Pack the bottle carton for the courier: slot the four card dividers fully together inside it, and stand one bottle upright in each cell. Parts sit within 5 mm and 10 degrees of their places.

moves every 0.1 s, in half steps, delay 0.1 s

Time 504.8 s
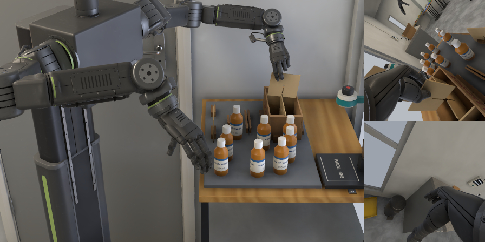C529 R499663504500600500582500443081t513490603i518589604m503590605r489590602l476588586e406617495 L578707698523597491506507600000t512466604i520455605m505455605r492464547l482465543e499656723

hold
L499506497498498499500
L498512495496496498500
L499520497
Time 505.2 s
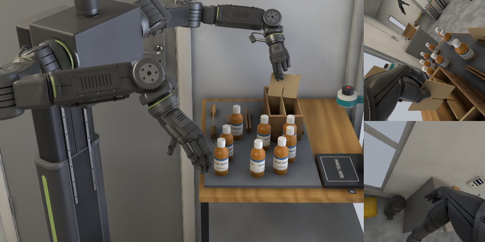C529 R499663504500600500582500443081t513490603i518589604m503590605r489590602l476588586e406617495 L578708697523597491506508600000t512466604i520455605m505455605r492464547l482465543e499656723

L499520497
L505514498
L510508498499500497500
L505512498499500493500
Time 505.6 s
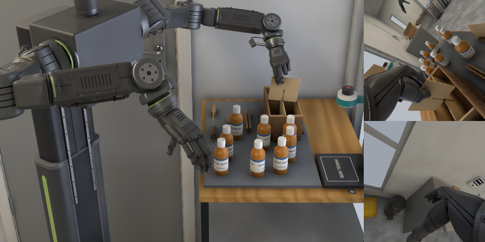C529 R499663504500600500582500443081t513490603i518589604m503590605r489590602l476588586e406617495 L578711697524597490505509599000t512466604i520455605m505455605r492464547l482465543e499657722

L496518500499500488500
L484524501499500484500
L478520501499500482500
L482516501
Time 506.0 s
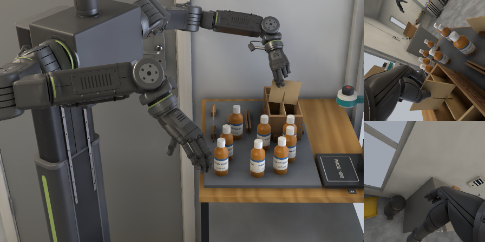C529 R499663504500600500582500443081t513490603i518589604m503590605r489590602l476588586e406617495 L578714697530595489505510599000t512466604i520455605m505455605r492464547l482465543e498659722

hold
hold
L498500499501500498500
hold
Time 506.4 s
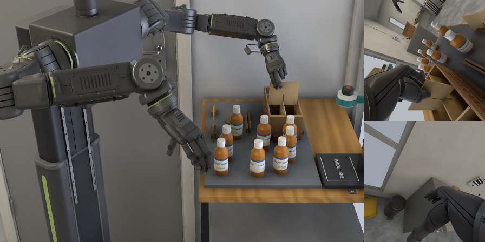C529 R499663504500600500582500443081t513490603i518589604m503590605r489590602l476588586e407617495 L577715697534593489506509599000t512466604i520455605m505455605r492464547l482465543e494662723

hold
hold
L497516501498498499500t503483493i498509497m500508497
L497536501i498509496
L497558501498496499500m499508496e507518490
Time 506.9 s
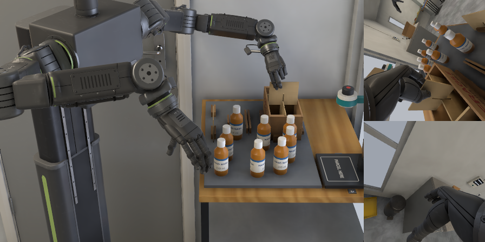C529 R499663504500600500582500443081t513490603i518589604m503590605r489590602l476588586e406617495 L577716697534593489506509599000t512466604i520455605m505455605r492464547l482465543e494663723

L500574500i497509496e511522485
L502580501
L502580501
L500568500
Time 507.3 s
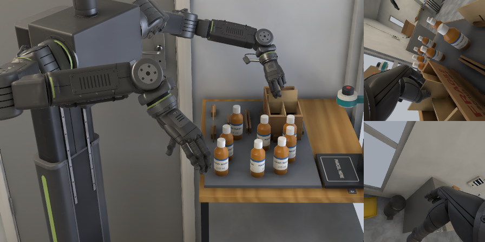C529 R499663504500600500582500443081t513490603i518589604m503590605r489590602l476588586e407617495 L577727697535593489504510599000t513466604i520455605m505455605r492464547l482465543e496667720

L500552500t502487495i498507497m500506497
L500534500t501496498i500502499m500502499
L499520502t500501500i500499500m500499500
L499512502t500501500i500499500m500499500
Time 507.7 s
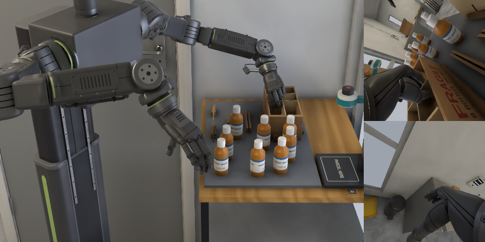C529 R499663504500600500582500443081t513490603i518589604m503590605r489590602l476588586e407617495 L577734697535593489504510599000t513466604i519455605m505455605r492464547l482465543e497670718

Lt500502500i500498500m500498500
Lt500502500i500498500m500498500
Lt500506500i500494500m500494500r500500501l500500501
Lt500508500i500492500m500492500r500501504l501502502
